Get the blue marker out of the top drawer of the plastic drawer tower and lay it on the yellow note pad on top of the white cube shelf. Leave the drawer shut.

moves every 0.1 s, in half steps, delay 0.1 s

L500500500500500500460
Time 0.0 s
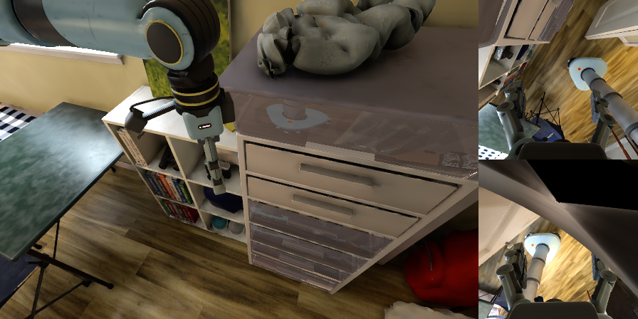C548 R575588167500600499524499403104e502557150 L482578312500600500523500403104e406514334

L511508497497494493460
L528522496491484483460
L538530495487476476460
L541530494486474473461
L541528494487474471500
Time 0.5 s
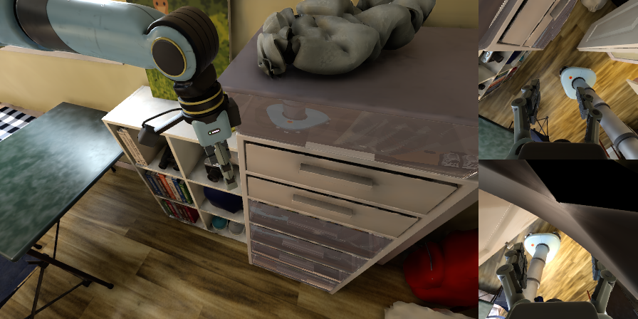C548 R575588167500600499524499403104e502557150 L489583311516598493537488408050e404514334

L540528496487476471500
L536528498486476473500
L534526497486476473500
L532524501486476473500
L529522501485476470500
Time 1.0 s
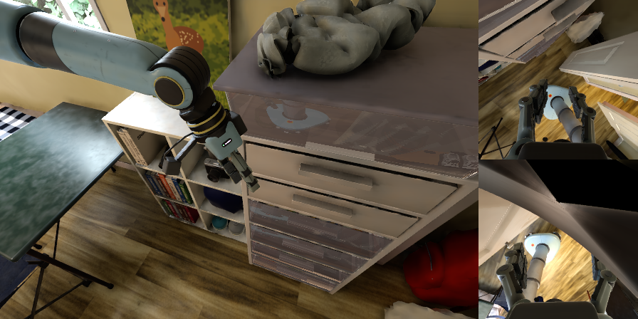C548 R575589167500600499524499403104e502557150 L499591311542590488550466421040e399518331

L528520500485476470500
L525518501486476473500
L522516502486476473500
L521514503485476470500
L519514504485476470500
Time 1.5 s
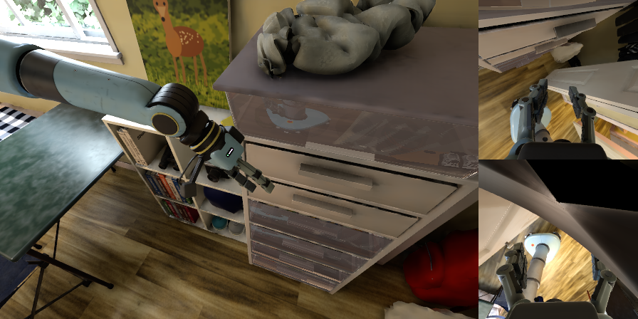C548 R575589167500600499524499403104e502557150 L506595312567574489554442439040e393527324

L516514505486476473500
L516512505486476473500
L516512505487476471500
L513510505487478471500
L511508504486478473500
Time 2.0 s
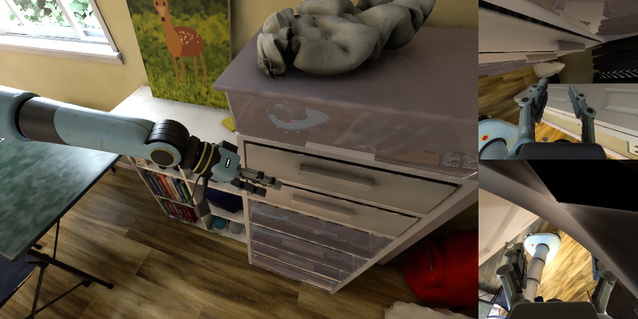C548 R575589167500600499524499403104e502557150 L510599313585553497547422459040e388539311

L510508506486476473500
L510510506486476473500
L510510503486476473500
L510510503489476472500
L509508505489476472500
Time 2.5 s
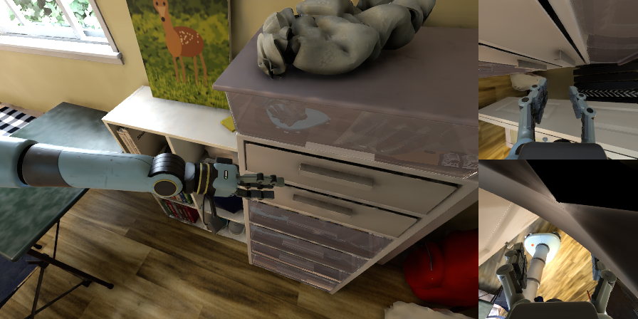C548 R575588167500600499524499403104e502557150 L513601315595530512532408478040e387552295

L509508505486476473500
L509510505486476473500
L509510505486476473500
L507510504486478473500
L507508504487478471500
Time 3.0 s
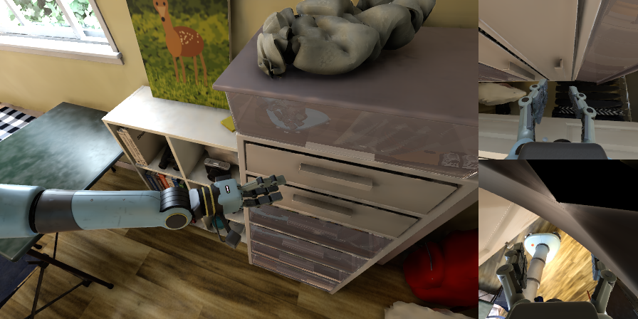C548 R575588167500600499524499403104e502557150 L516603316595507531509401496040e393562280

L505506503491484480500
L502504501495492492500
hold
hold
L504498500
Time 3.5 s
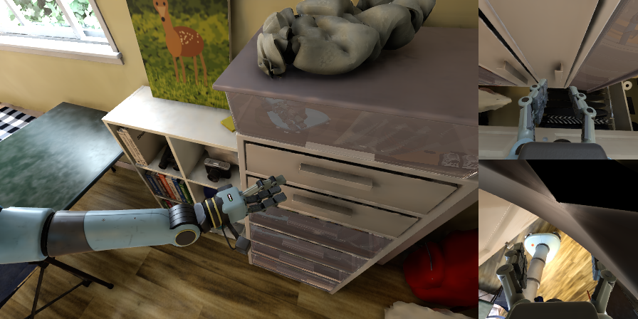C548 R575588167500600499524499403104e502557150 L516604317593500538500400500040e397565275

L524498510
L545500518
L553502520
L550500518
R498498499 L539498516
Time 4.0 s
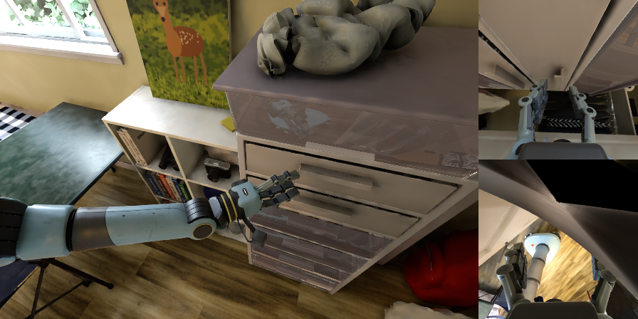C548 R575589167500600499524499403104e502557150 L527604321593500538500400500040e407567277

L531498514
L526500511
L525500508
R500500500 L518500506
L508500502
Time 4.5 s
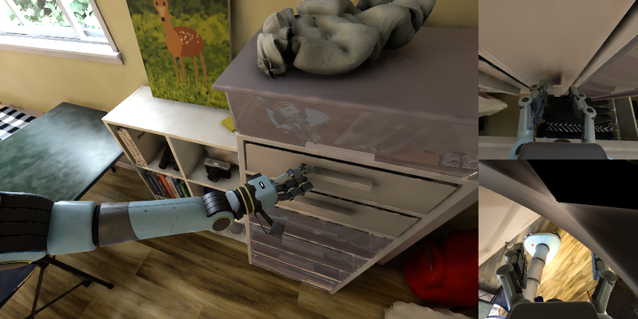C548 R575588167500600499524499403104e502557150 L534604324593500538500400500040e414568278

hold
hold
L499498502501500498460
hold
L500500500
hold
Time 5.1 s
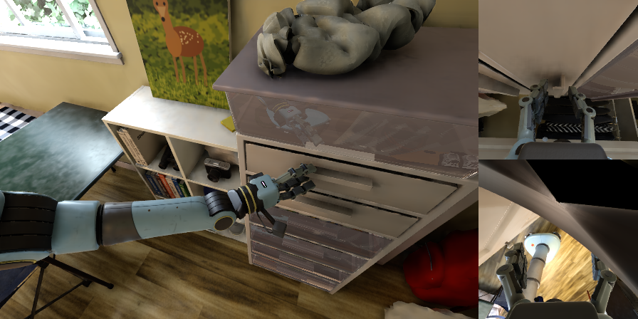C548 R575588167500600499524499403104e502557150 L535604324593500538500400500028e415568278

hold
hold
hold
hold
L493498484
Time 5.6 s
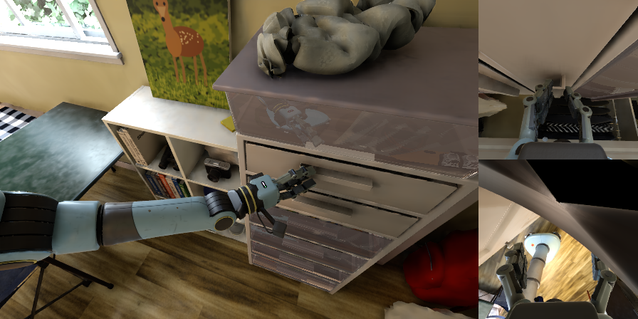C548 R575588167500600499524499403104e502557150 L535604324593499538500400500020e415568278

L487498467
L481498447
L475500433
L472500425
L472500423
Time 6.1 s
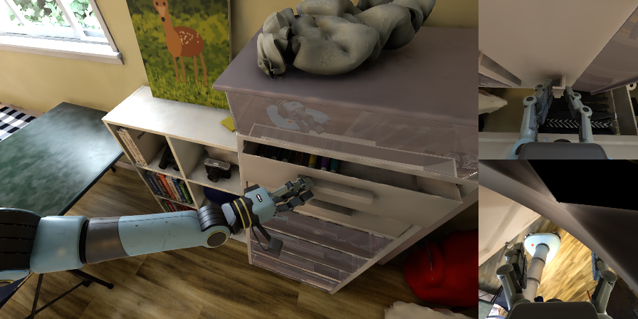C548 R575588167500600499524499403104e502557150 L530604312593499538500400500020e408569268

L472500423
L472500423
L473500424
L475500425
L477500433
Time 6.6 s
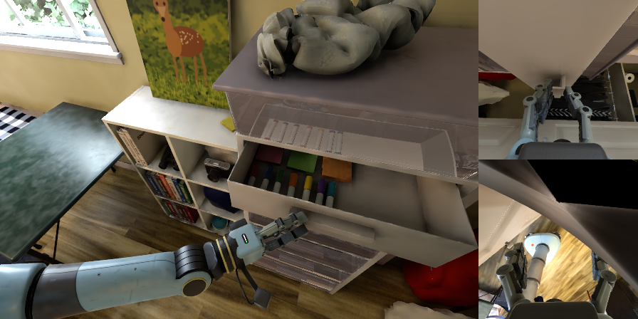C548 R575588167500600499524499403104e502557150 L522604292592499538500400499020e400568251

L483500446
L492500470
hold
hold
L504500500
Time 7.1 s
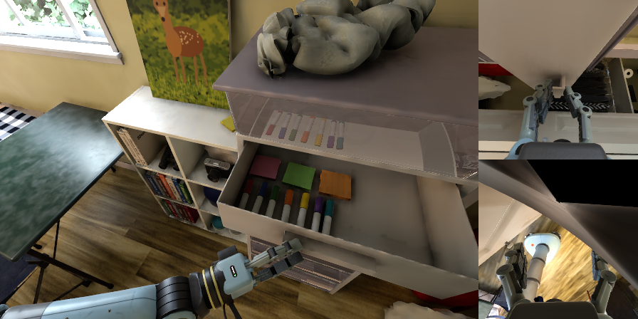C548 R575588167500600499524499403104e502557150 L519604282592499538500400499020e398567244

L504500500499500502513
hold
hold
hold
L498500499
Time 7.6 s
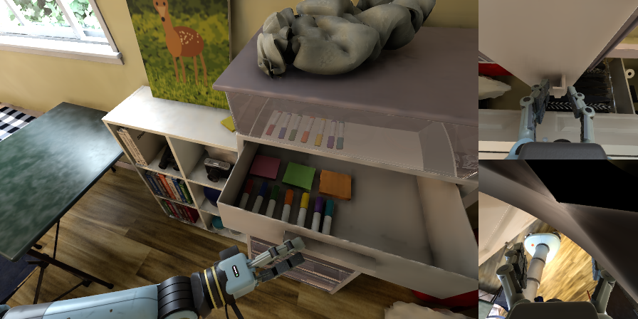C548 R575588167500600499524499403104e502557150 L520604282592500538500400500033e398567244

L487500495
L476500490
L464498486
L456496483500502500494
L462480486501510510500
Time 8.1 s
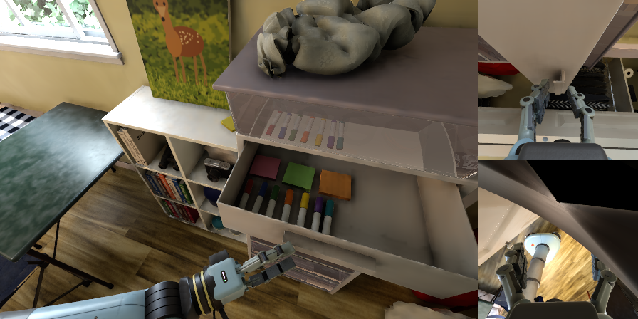C548 R575588167500600499524499403104e502557150 L512604279593501538501400500033e392564241

L475462492503520523500
L486454496503524530500
L493454500503524530500
L502456504503522530500
L508456510504520533500
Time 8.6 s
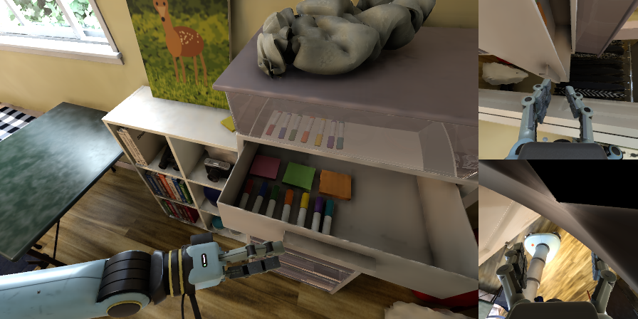C548 R575588167500600499524499403104e502557150 L509593278595524519526403495027e379558252

L510458518506516534500
L513462522506514534500
L516468528506510536500
L516476535506510536500
L516484540506508536500
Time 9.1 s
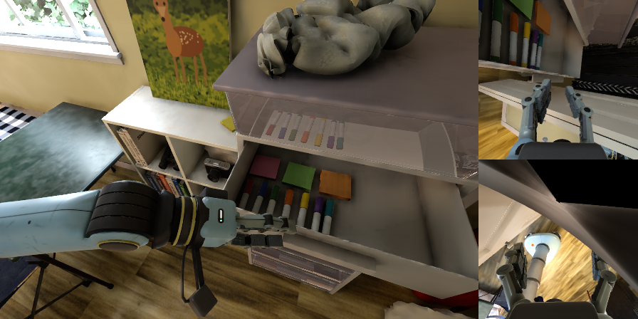C548 R575588167500600499524499403104e502557150 L512583285584554509554417486027e385558279

L514490543508508537500
L512494547506506536500
L509500547505506538500
L503510546505506538500
L500516542505506535500
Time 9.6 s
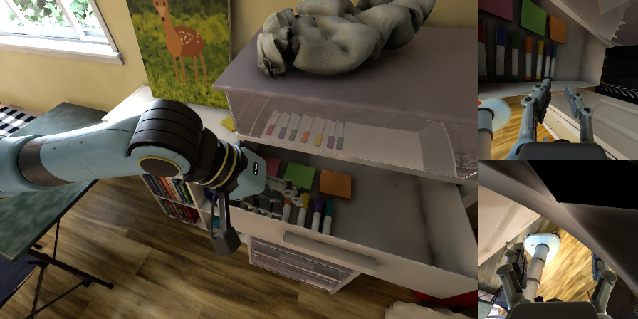C548 R575588167500600499524499403104e502557150 L515583297561579507578442478027e403556300

L499510525503504523500
hold
hold
hold
L500500500
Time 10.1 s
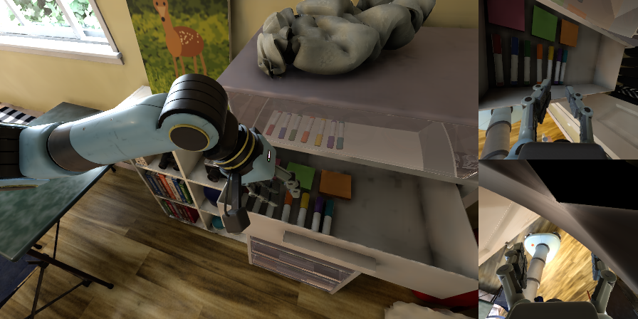C548 R575588167500600499524499403104e502557150 L515585300553585507583450476027e408556302

hold
L496512507500502507500
L490530520500504519500
L484548527500506528500
L479556527499506532500
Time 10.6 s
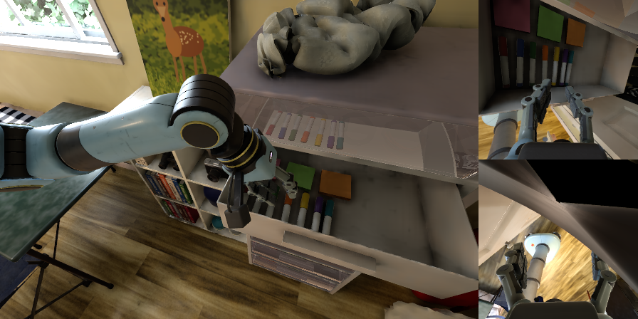C548 R575588167500600499524499403104e502557150 L513591304543590506588460474027e411557302

L475558522498508534500
L475556518498508531500
L473556519498506531500
L473554519499506532500
L474550520499508529500
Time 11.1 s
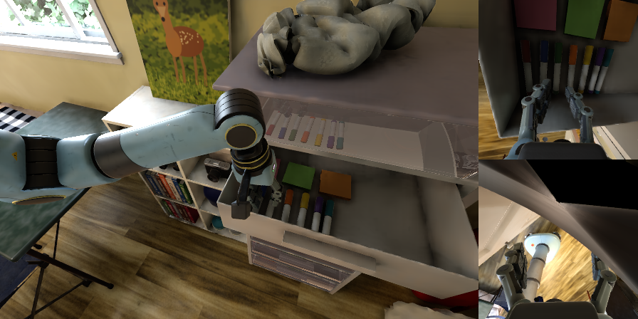C548 R575588167500600499524499403104e502557150 L506607309514599501594487468027e420561298

L473544519498506527500
L477532512499504521500
L490514506
hold
hold
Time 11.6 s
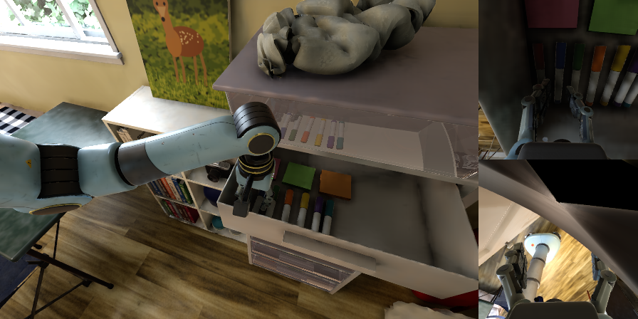C548 R575588167500600499524499403104e502557150 L502614312500600500594500465027e425562296

hold
L498514499
L498528499
L498530499
L500524500
L500514500500502500500
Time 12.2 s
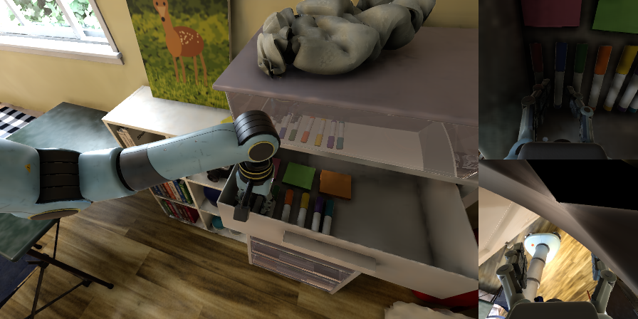C548 R575588167500600499524499403104e502557150 L502619312500600500594500465027e425563293

L500504500
L500500500
L500500500501500498472
hold
hold
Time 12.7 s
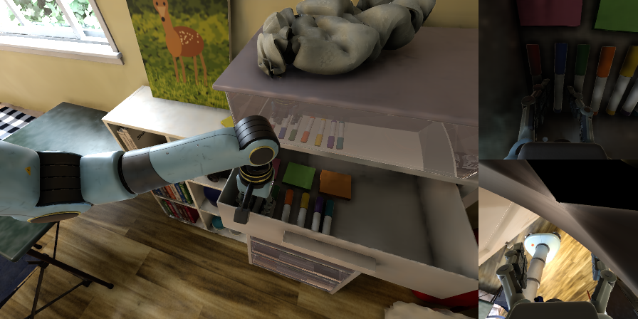C548 R575588167500600499524499403104e502557150 L502621312500600500593500464025e425564293

hold
hold
hold
hold
hold
L498474499
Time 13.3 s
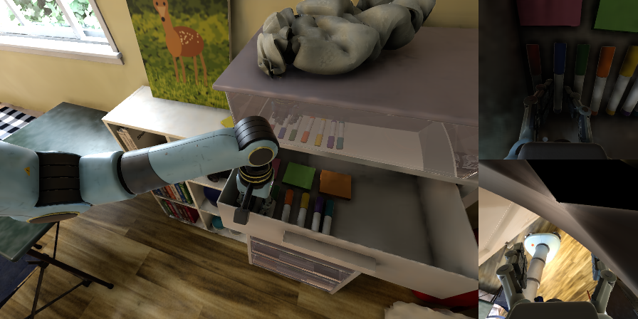C548 R575588167500600499524499403104e502557150 L502620312500600500593500464017e425564293

L500448500
L500438500
L500438500
L499426506499508502500
L497414510496518502500
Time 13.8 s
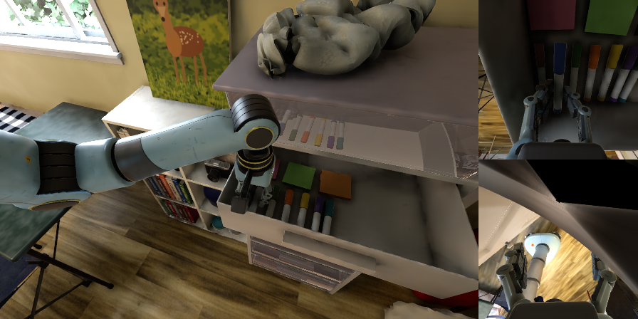C548 R575588167500600499524499403104e502557150 L502607312500600500593500463017e424560300

L483406506499526502500
L464410502502530504500
L440434506509532505500
L424464518514532508500
L417494530516532512500
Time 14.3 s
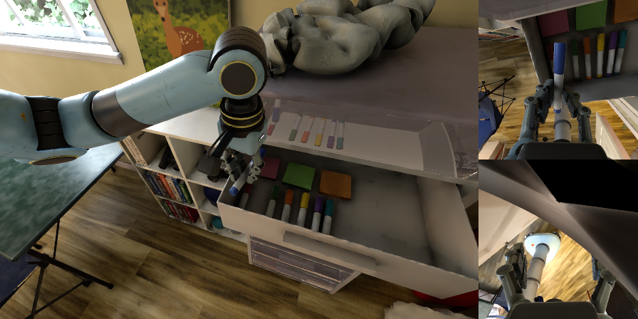C548 R575588167500600499524499403104e502557150 L492586314498600505581504441017e414546316

L418514540518532513500
L423528547518530513500
L428536550518530513500
L438540556516532512500
L452544565515532509500
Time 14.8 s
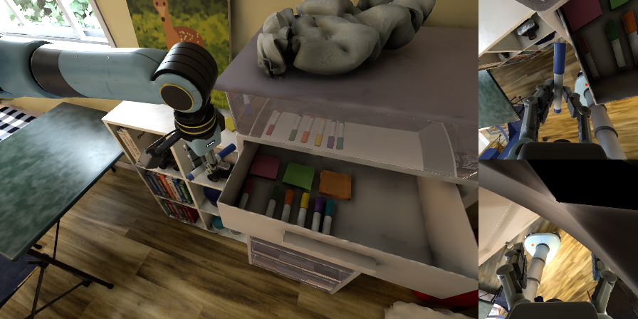C548 R575588167500600499524499403104e502557150 L472592325490597523559524423017e399524328

L467546576515532506500
L480544584514534504500
L493540589513534501500
L502538594513534501500
L508536596515534502500
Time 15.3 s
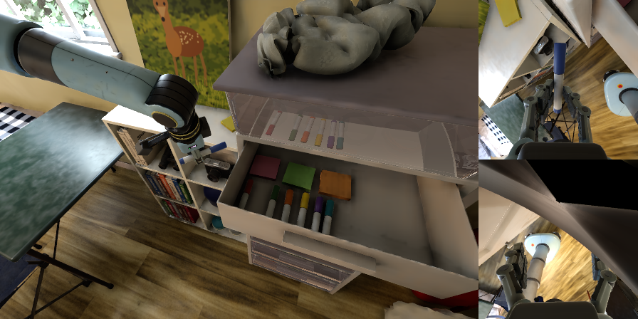C548 R575588167500600499524499403104e502557150 L465604347495593538531537412017e396518330

L512532596516534500500
L516530598514534499500
L520526598514536499500
L525524599516534500500
L529522596517532503500
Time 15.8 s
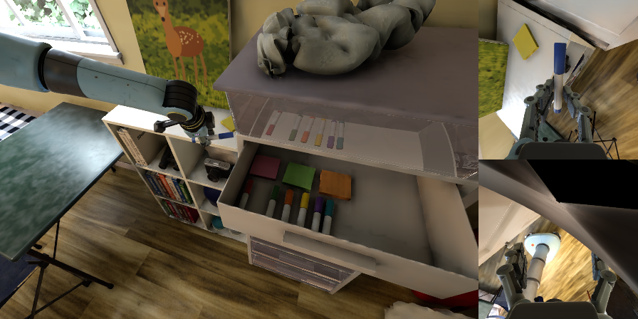C548 R575588167500600499524499403104e502557150 L469613374508587548501548413017e397527325

L532518594517532503500
L533516589517532503500
L532514582515528502500
L528510570514524504500
L518506541510516503500
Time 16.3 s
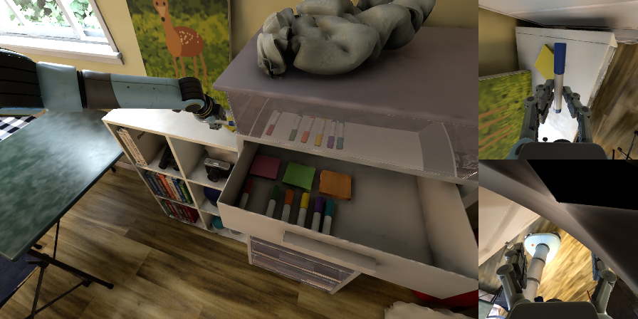C548 R575588167500600499524499403104e502557150 L476618399520580556475559423017e410539322

L509502512
L504500498501500498500
hold
L501498498
L502500504
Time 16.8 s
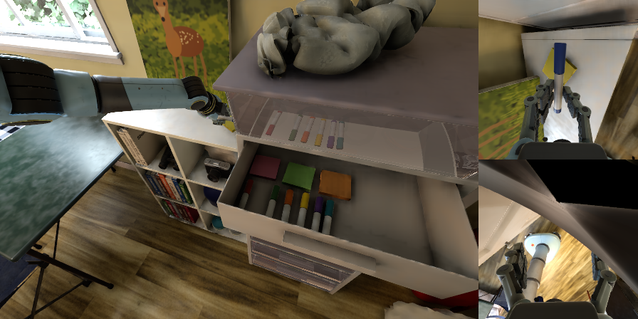C548 R575588167500600499524499403104e502557150 L478619402522579557471562427017e412540321

L507508520
L509518536
L512522542
L511522539
L506520525
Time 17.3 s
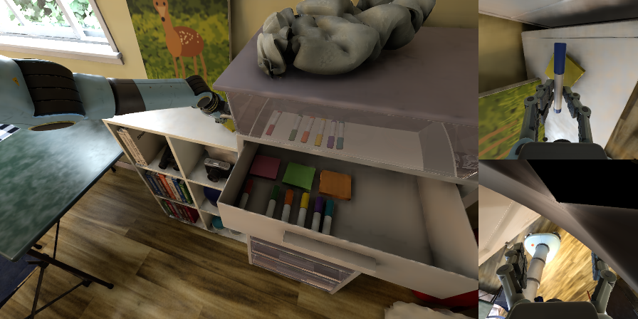C548 R575588167500600499524499403104e502557150 L480622410523579557471561427017e426542321

L502518508
L500512500
L500506500500500500510
hold
hold
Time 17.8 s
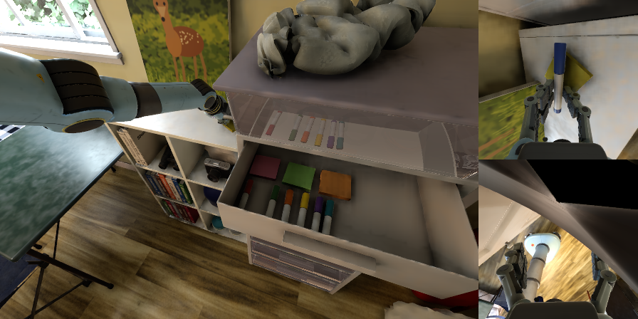C548 R575588167500600499524499403104e502557150 L480626413522579557471561427021e432543320

hold
hold
hold
L497488493
L494474487
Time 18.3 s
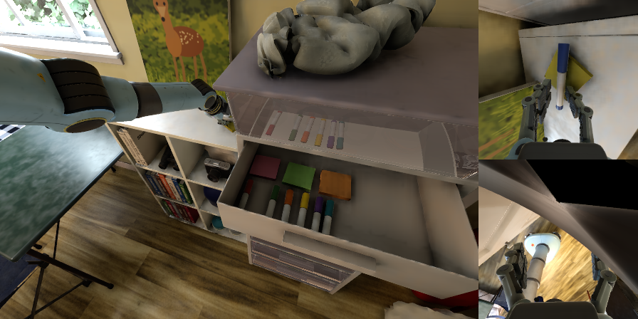C548 R575588167500600499524499403104e502557150 L481625412522579557471562427027e430543320

L488456477
L487450464
L492472439503506499500
L496504416505510499500
L496518402507514497500
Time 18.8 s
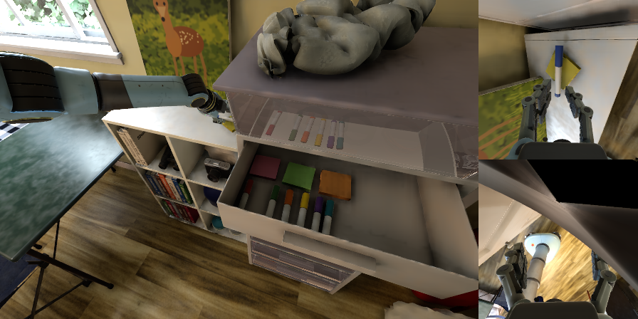C548 R575588167500600499524499403104e502557150 L478618399524577559469563429027e408539321

L495518395505514496500
L493516391505516496500
L490514392507516497500
L490512392508514495500
L489510391506514494500
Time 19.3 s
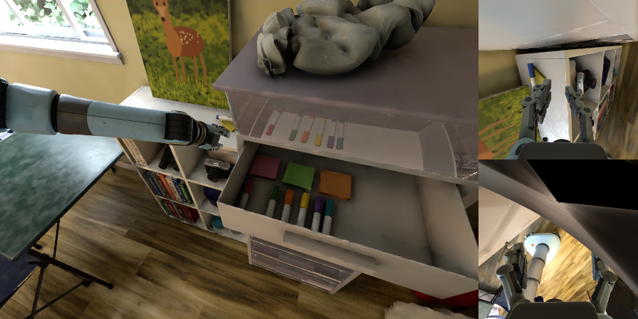C548 R575588167500600499524499403104e502557150 L477622370535572560462569438027e392540314

L486508391506514494500
L483506392507514492500
L483504392507516492500
L481502391507516492500
L481500391507514492500
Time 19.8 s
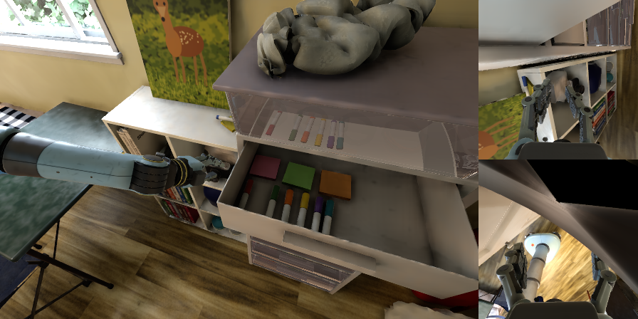C548 R575588167500600499524499403104e502557150 L473623341547566559459575448027e378544298

L483498392507514492500
L484496390505514491500
L487496390505514491500
L491494390507514492500
L500492391508514491500
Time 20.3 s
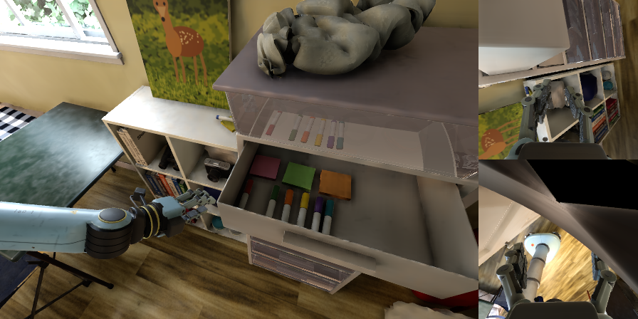C548 R575588167500600499524499403104e502557150 L469621312558558557460581458027e368548270

L519490395508516491500
L542488402509518489500
L570488423509516489500
L586492446509514489500
L588492466508514491500
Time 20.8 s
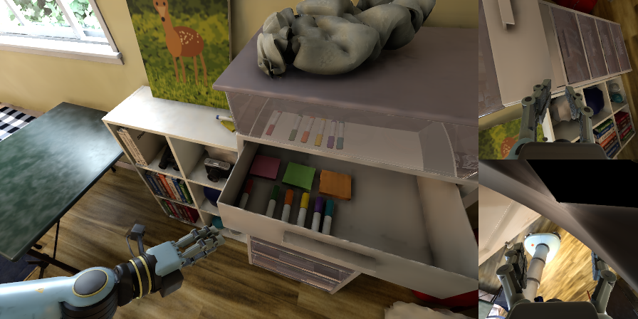C548 R575588167500600499524499403104e502557150 L483618290570547554463588472027e374554242

L575494480505512491500
L545498492
L515500498
hold
hold
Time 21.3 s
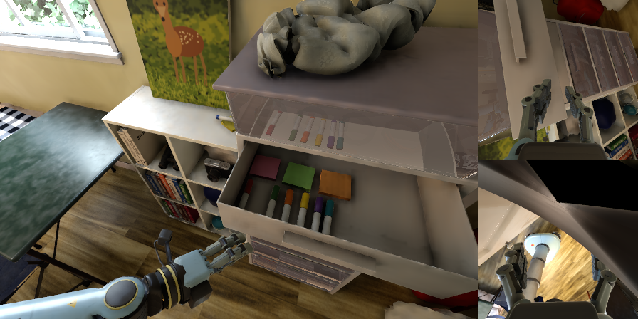C548 R575588167500600499524499403104e502557150 L493617287575543551465590476027e381558240

L506500517
L512500538
L522500557
L525500571
L530500578
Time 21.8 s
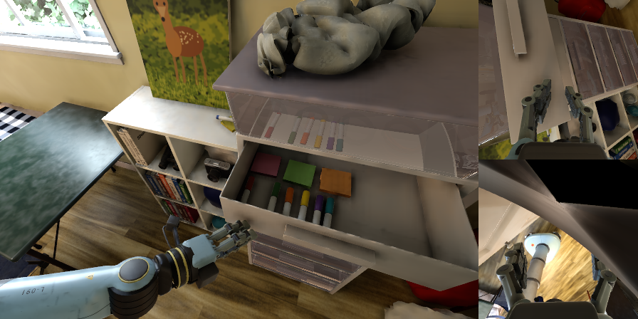C548 R575588167500600499524499403104e502557150 L497617298575543551465590476027e383561253

L529500580
L529498580
L529498580
L529498580
L528498577
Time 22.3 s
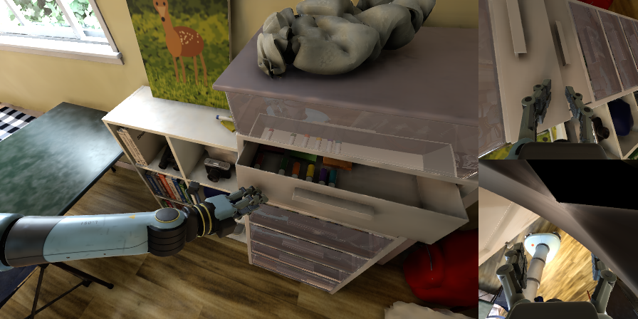C548 R575588167500600499524499403104e502557150 L505617320575543550465590476027e390562276

L524498565
L518498552503498499500
L511498539
L510498529500500500500
L507500516
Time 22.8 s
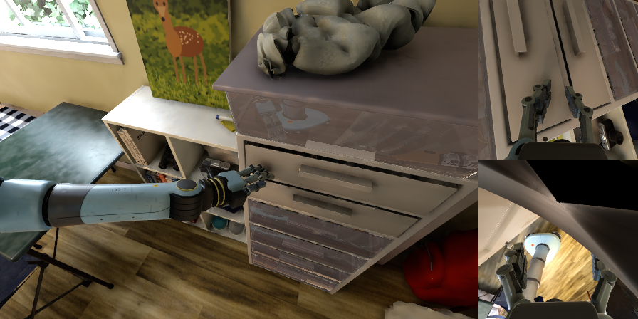C548 R575588167500600499524499403104e502557150 L510617333575542551465591476027e396561286

hold
L500504504
hold
L497504501
L490502485
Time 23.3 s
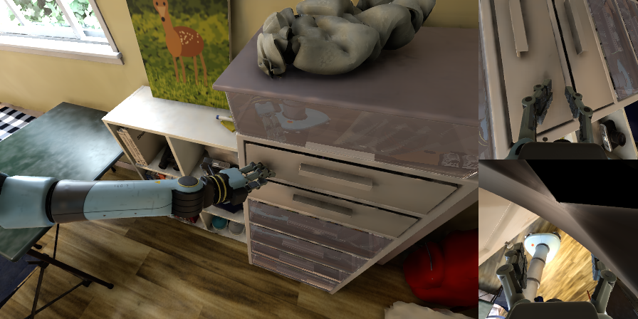C548 R575588167500600499524499403104e502557150 L510616334575542551465591477026e396561286

L481500465500500500540
L468492448500500500540
L456482441500500500540
L452478441500500500540
L453480446500500500540
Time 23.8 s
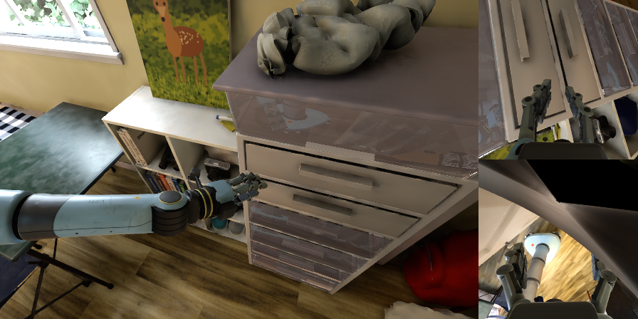C548 R575588167500600499524499403104e502557150 L501614321575542551465591476029e386559278

L470488468500500500540
hold
hold
L502500501
hold
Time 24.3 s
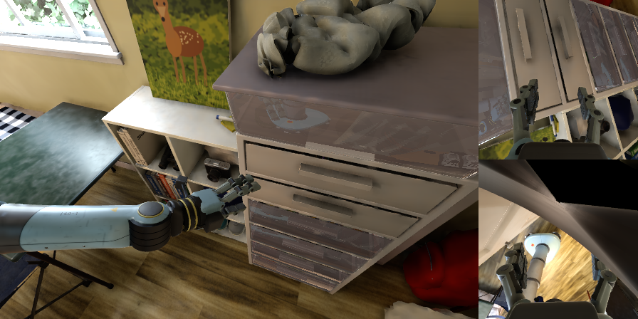C548 R575588167500600499524499403104e502557150 L497612317575542551465591476069e382557275

hold
hold
hold
hold
hold
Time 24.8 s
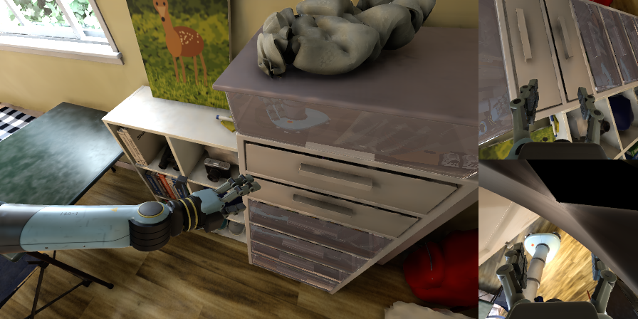C548 R575588167500600499524499403104e502557150 L497612317575542551465591476069e382557275

hold
hold
hold
hold
hold
